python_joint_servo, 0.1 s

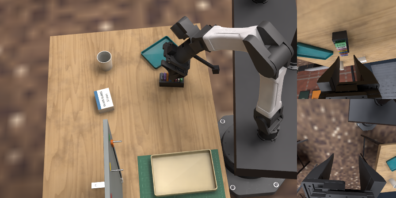R joints -30 6 90 85 88 -29, 272 -441 1015, 0 4 -100, 3 100 4, 75. L joints 39 8 120 22 114 30, 382 104 892, 61 3 -79, 1 100 5, 42. Camera 335 1003 2224, 8 -51 -86, -100 -8 -5
right.servo_j([-0.529, 0.103, 1.564, 1.491, 1.535, -0.504])
right.gripper.move(0.075)
left.servo_j([0.677, 0.141, 2.097, 0.377, 1.989, 0.531])
left.gripper.move(0.042)

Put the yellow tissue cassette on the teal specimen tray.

left.servo_j([0.677, 0.143, 2.100, 0.363, 1.995, 0.533])
